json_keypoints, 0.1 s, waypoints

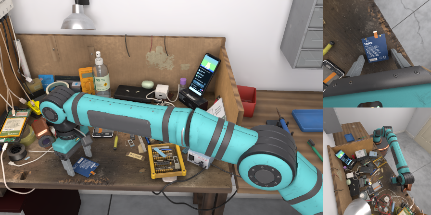R 371 959 15, -4 -10 -99, -91 42 0, 77. Camera -267 688 745, 79 2 -62, 3 -100 1
{"arm": {"points": [376.1, 970.1, 134.8, 415.2, 938.4, 15.5, 326.9, 978.7, 15.4]}}

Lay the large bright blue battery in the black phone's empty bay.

{"arm": {"points": [375.9, 969.7, 134.1, 413.0, 939.3, 14.8, 329.2, 977.6, 14.6]}}
